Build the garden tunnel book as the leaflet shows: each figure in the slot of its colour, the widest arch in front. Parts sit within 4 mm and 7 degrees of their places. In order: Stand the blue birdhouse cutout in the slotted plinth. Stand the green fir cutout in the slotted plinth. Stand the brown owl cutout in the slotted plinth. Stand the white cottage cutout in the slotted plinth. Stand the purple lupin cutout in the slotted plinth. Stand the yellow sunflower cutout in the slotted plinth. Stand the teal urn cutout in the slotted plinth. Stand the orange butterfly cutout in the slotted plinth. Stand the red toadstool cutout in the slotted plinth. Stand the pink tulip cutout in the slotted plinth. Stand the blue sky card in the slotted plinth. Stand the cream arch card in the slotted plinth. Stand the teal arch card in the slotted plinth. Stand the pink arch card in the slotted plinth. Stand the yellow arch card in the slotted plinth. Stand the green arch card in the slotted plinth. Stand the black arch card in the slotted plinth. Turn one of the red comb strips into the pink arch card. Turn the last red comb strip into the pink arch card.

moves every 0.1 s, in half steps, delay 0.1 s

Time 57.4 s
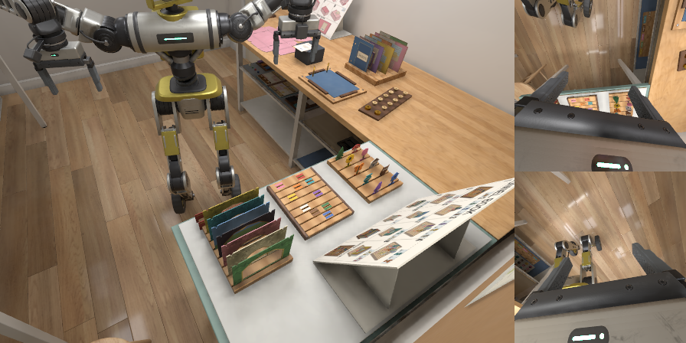C547 R373611428500600500402500482110e316558473 L533603465500600500598500518110e547557536

hold
R500494500 L500494500
R500482500e500482500 L500482500e500482500
R500464500e500464500 L500466500e500464500
R500452500e500454500 L500452500e500454500
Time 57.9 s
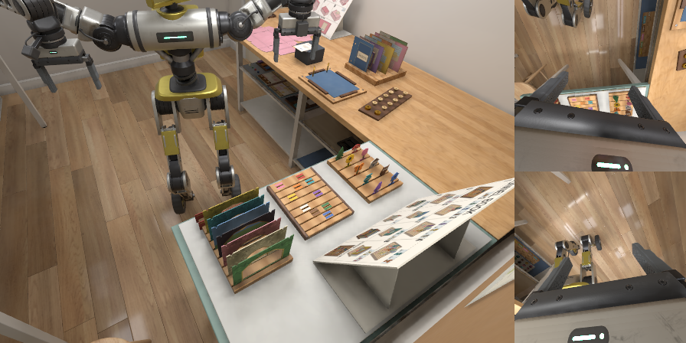C547 R373607428500600500402500482110e316554473 L533599465500600500598500518110e547553536

R500448500e502454502 L500448500e498454500
R500454500e500458502 L500454500e498458500
R500460500e500460500 L500460500e500460500
R500466500e498462498 L500466500e502462500
